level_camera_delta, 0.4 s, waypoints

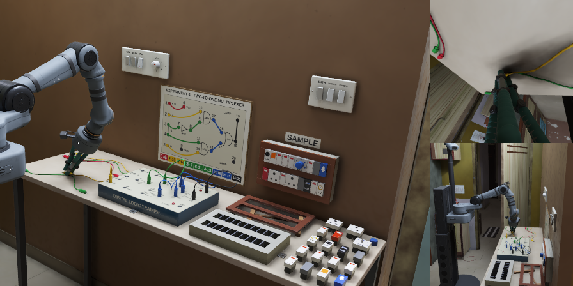R -528 661 1725, -49 84 22, 77 54 -34, 14. Base. Camera 682, 2 28 96, 100 -7 0

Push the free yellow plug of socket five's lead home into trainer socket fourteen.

R505467496497501495486 B500500500
